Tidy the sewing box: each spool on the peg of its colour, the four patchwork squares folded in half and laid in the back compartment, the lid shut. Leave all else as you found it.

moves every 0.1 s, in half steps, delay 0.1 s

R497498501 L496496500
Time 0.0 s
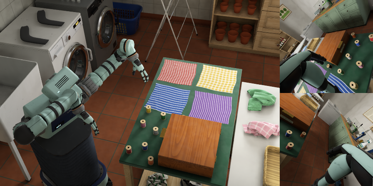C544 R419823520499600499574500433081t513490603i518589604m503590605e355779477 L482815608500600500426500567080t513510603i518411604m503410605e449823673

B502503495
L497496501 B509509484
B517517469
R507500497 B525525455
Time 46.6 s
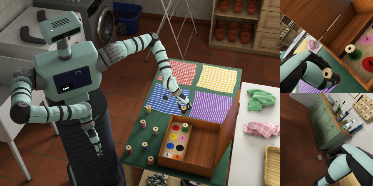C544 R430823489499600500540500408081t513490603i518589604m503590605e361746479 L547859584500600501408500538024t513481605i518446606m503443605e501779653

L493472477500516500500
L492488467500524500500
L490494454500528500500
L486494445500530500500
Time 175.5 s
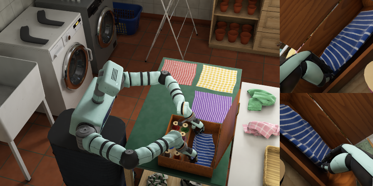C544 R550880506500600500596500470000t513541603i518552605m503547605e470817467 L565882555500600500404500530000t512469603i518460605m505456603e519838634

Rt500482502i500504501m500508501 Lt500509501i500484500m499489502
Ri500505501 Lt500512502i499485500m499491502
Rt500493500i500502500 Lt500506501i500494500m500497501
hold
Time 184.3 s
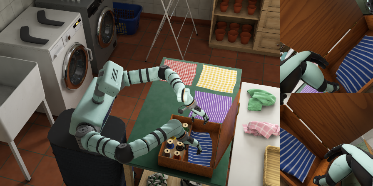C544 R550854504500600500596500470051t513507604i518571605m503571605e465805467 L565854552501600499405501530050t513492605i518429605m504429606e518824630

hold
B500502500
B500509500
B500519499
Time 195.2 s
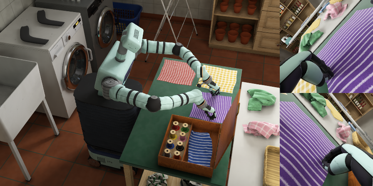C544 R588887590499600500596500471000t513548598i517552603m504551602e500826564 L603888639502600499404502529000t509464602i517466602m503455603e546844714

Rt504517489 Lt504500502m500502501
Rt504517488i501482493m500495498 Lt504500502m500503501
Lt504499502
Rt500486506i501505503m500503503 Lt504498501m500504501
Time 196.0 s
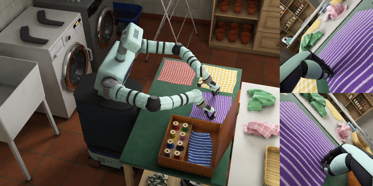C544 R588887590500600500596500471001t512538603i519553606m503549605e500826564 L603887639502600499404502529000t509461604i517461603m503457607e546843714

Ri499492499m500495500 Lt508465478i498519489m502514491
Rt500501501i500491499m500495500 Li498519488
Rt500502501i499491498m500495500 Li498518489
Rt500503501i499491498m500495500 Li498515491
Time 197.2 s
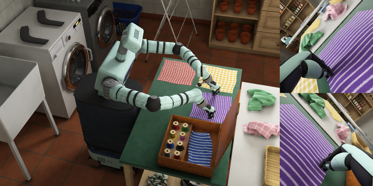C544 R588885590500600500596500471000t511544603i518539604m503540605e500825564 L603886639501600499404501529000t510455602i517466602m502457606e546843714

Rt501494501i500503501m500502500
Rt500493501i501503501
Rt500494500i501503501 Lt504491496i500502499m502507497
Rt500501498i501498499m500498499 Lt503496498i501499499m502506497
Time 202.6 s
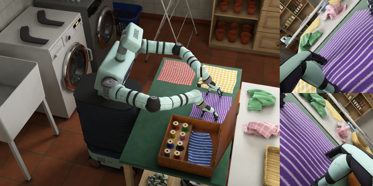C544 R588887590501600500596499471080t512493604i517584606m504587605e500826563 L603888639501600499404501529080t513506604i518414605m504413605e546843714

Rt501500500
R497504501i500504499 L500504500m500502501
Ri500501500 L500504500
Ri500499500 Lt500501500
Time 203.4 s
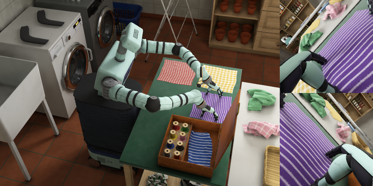C544 R588887590501600500596499471080t512492604i517584606m504586605e500826564 L603888639501600499404501529080t513509604i518414605m504413605e546844714

Rt501501501i501504499m500498501 Lt500498500i500501500
Rt501508501i500498499m500493500 Lt500491502i500507500m500507500
Rt500513500i500492499m500488500 Lt500486502i500512500m500512500
Rt500511500i500490499m500488500 Lt500484501i500512500m500512500
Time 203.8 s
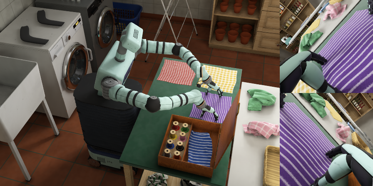C544 R588887590501600500596499471080t512493604i518585606m504586605e500826564 L603888639502600499404502529079t513507603i518416605m504413605e546844714

Rt500508500i500489500m500500501 Lt500497500i500507500m500501500
R498504499500500500500t501507501i500495501m500496501 Lt501482500i500509500m500506500
Rt501524500i500485500m500488500 L500504500t502467497i499518499m500512500
Rt503538494i500477496m500482498 Lt503456491i499525496m500516499
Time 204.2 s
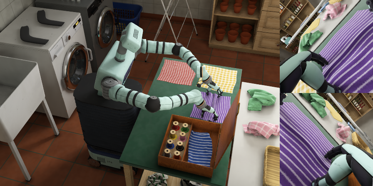C544 R588887590501600500596499471063t512501605i517572605m504581605e500826564 L602888639501600500404501529064t513500604i518427605m504419605e546844714

R500506500t503541492i500477495m500483498 Lt503458489i499523495m500516498
Rt504538488i500482494m500486497 Lt503471488i500518494m500517497
Rt503524490i499486496m500484498 Lt500493498i500508498m500516499
Rt500505498i499492499m500488499 Lt499503502i500504500m500510500
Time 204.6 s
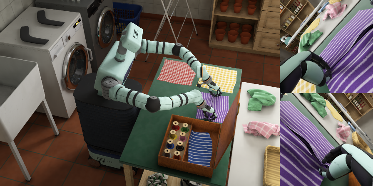C544 R588888590501600500596499471009t514535600i518550602m504563603e500826564 L603888639501600500404501529007t515461598i517449602m504433603e546844713

Rt499496502i500496501m500494501 L495502501t499506503i500502500m500504501
Rt499495502m500496500 Lt499507504i500501501
Rt499495502i501498501m500497501 L495504501t499507503i501499501m500501501
R496504500t499495502 Lt499506502
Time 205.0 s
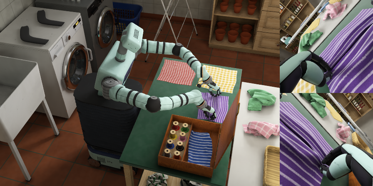C544 R588888590501600500596499471006t514533601i517549603m504555604e500826564 L603888639501600500404501529006t514465601i517451603m504442603e546844714

R496506500t500495502i500500501 L497506501t499505501i501498501
Lt499505501i500498501m500502501
Rt500497501 Lt499505502i500497501m500501501
Rt500497501
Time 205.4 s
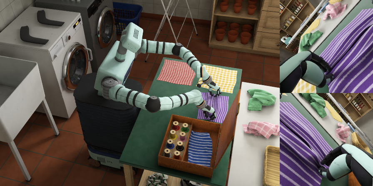C544 R588887590502600500596498471011t513528603i518548604m504554605e500826564 L603888639501600499404501529011t513470602i518450604m504442604e546844714

Ri500501501 Lt500504502i500497501
Rt500496501 Lt500505501
hold
Rt500493501i500505501m500502501 Lt499509502i500494502m500497501
Rt499481503i500520503m500516503 Lt499521503i500481503m500486502
Rt500471502i500532502m500525502 Lt499533502i500467501m500474501
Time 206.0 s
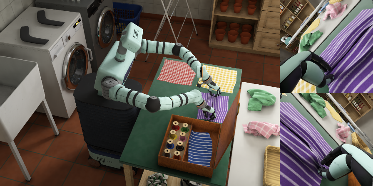C544 R588887590502600500596498471013t513526604i518548605m504555605e500826564 L603888639501600499404501529013t513471603i517449604m504441604e546844714

Rt500467500i500535500m500529501 Lt500536500m500473501
Rt500467496i500533495m500527498 Lt500535496i500471497m500477498
Rt500466492i500514496m500522495 Lt501535493m500489499
Rt500466490i500504499m500508498 Lt501535490i500494498m500496499
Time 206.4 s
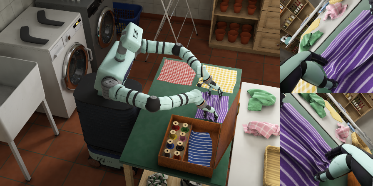C544 R589887590501600500596499471060t513511607i518584606m503583607e500826564 L603887639500600499404501529060t513489607i518417606m504415606e546843713

Rt500469489m500499500 Lt501531489i500501500m500501500
R495504501t501480491 Lt500511495
R498500499t501503502m500493502 Lt501493504m500506502
Rt501512506i500499500m500492502 Lt499487507m500507502
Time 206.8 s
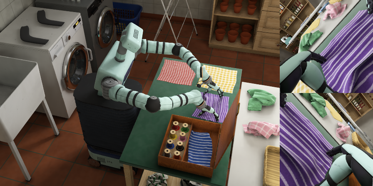C544 R588888590501600500596499471081t513477597i518589604m503594604e500826564 L603888639501600500404502529080t513523597i517412604m503407604e546844714

R497502501t499515507m500491502 Lt500488506m500507502
Rm500491502 Lt499493503m500507502
R497504501m500490502 L497502501t499494502m500508502
Rt499504501 Lt499494502m500509502
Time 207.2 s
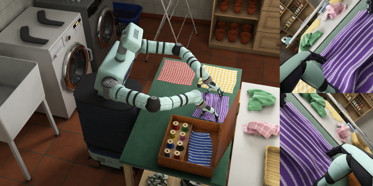C544 R588888590502600500596498471081t513488603i518587605m504591605e500826563 L603888639502600499404502529080t513513602i517412604m503408604e546844714

Rm500490501 L497504501t499494502m500509502
Rt500504501 Lm500509501
Rm500490501 Lm500510501
Rt500504501 Lt500496501
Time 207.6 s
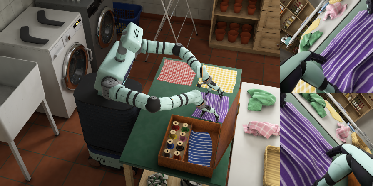C544 R588888590502600500596498471081t513489603i518588604m503589605e500826564 L603888639501600499404501529080t512509604i517412604m503410605e546844714

R497504501m500491502 Lm500510501
Rt500504501m500491502
Rm500491502
Lm500509502
R496504500t500503501
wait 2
L496504500
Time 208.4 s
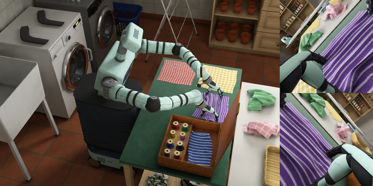C544 R588887590502600500596498471081t513492604i518588604m504588606e500826563 L603888639501600499404502529080t513508604i517412604m503412605e546844714

R497504501t499503500
Rm500492501 Lm501508501
Rt499502500
Lt501498500
Rt500501500
Rt500503500 Lt501499500
hold
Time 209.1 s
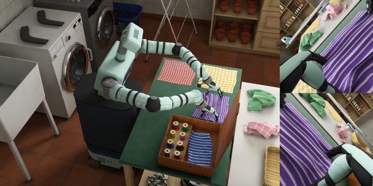C544 R588887590502600500596498471081t512493604i518588604m503587606e500826563 L603888639501600500404502529080t513508604i517412604m504412605e546844714

Rm500493500
Rt501501500
Lt500500499m500507501
R495502501m500495501 Lt500499499
Lt500498500
Lt500499501
Rm500496501 Lt500501501m501507501
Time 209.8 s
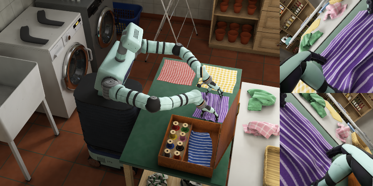C544 R588887590502600500596498471079t513495603i518588604m503586605e500826563 L603888639502600500404502529080t513507603i517412604m503413605e546844714

hold
Lt500503500
Rt501500500m500497501
Lt500503499m501506501
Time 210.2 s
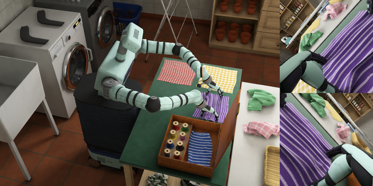C544 R588887590502600500596498471079t513496604i518588604m503586605e500826563 L603888639501600500404501529080t513507604i517412604m503413605e546844714

hold
Rt500498501m500497501
Rt499496500 Lt499500500
Rt499496500m500498501
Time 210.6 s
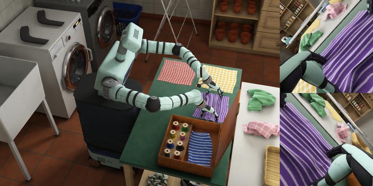C544 R588887590502600500596498471080t514495604i518588604m503587606e500826563 L603888639502600500404502529080t513510603i517412604m504412605e546844714

Rt499496499m500498500
R497500501t499497499 L496498500
R497484501m500498500 L496482500
R497468501m500499500 L497468501t500499500
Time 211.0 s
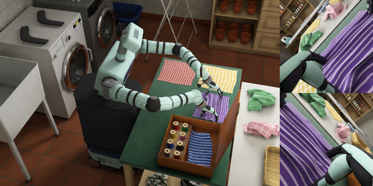C544 R588887590501600500596499471081t513491603i518588604m503586605e500826563 L603887639501600500404501529080t512510603i517412604m504415606e546844714

R497472501m500502500 L496472502m500498499
Rt500501500 Lm499495499
Lm499495499
hold
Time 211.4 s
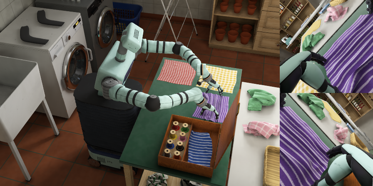C544 R588883590501600500596499471081t512491603i518588604m503587606e499823563 L603883639500600500404501529080t513509603i517412604m504415605e547841714

Lm500498500
hold
hold
R500498500t500510501i500491501m500495500 L500498500t500491501i500509501m500506500
R503500499t500516501i500486501m500490500 L504498500t500485501i500514501m500512500
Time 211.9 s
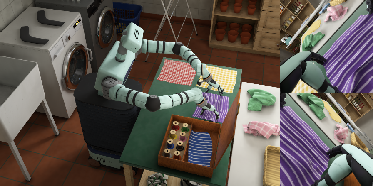C544 R588883590501600500596499471081t513491603i518587604m503587606e499823563 L603883639500600500404500529080t513509603i517413604m504412605e547841714

Rt500516501i500486501m500489500 L503498499t500485501i500514501m500512500
Rt500513500i500488500m500489500 Lt500488500i500512500m500512500
R497498501t500507500i500489500m500488500 Lt500488500i500511500m500512500
Rt500507500i500491500m500488500 Lt500494500i500506500m500512500
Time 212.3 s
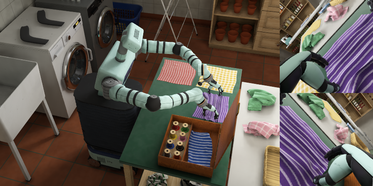C544 R589884590501600500596499471051t513509604i517570606m503574606e500824564 L604884639500600500404500529051t513492605i517430606m504427605e547841713

Rt500505500i500495500m500495500 Lt500495500i500505500m500505500
Rt500504500m500495500 Lt500501500i500501500m500500499
Rt501508499i500493499m500497499 Lt501491499i500507499m500502499
Rt500501500i500499500 Lt500498500i500501500m500502500
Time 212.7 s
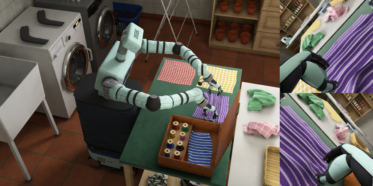C544 R589884590501600500596499471038t513515604i517564606m503565606e500824564 L604884639500600500404500529040t513487605i517435606m504434605e547841713

R497498501498502499500m500499500 L499498502t500492499i500506499m500504500
R497500501 L499500502501500498500t500502500i500498500m500501500
R497502501 L499502502t500502500
R497506501i500501500 L497504501
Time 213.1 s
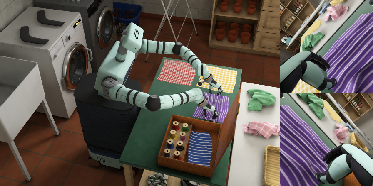C544 R589884590501600499595499470035t513516604i517563606m503564605e500824564 L604884639501600500404501529031t513482604i517439605m504437605e547842713

R497508501 L497506501
R498508499 L497508501
R498506499 L497506501
R497504501 L497506501
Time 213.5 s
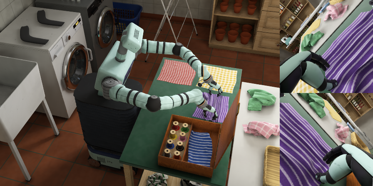C544 R589886590501600499595499470036t513515604i517563606m503564605e500825564 L604886639501600500404501529035t513484604i517437605m504436605e546843713

R497502501 L497504501
R497500501 L497502501
hold
hold
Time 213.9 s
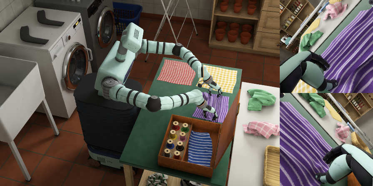C544 R589887590501600499595499470036t513515604i517563606m503564605e500826564 L604887639501600500404501529035t513484604i517437605m504436605e546843713

hold
R497500501 L497500501
R497502501 L497502501
L497504501
R497502501 L497506501
hold
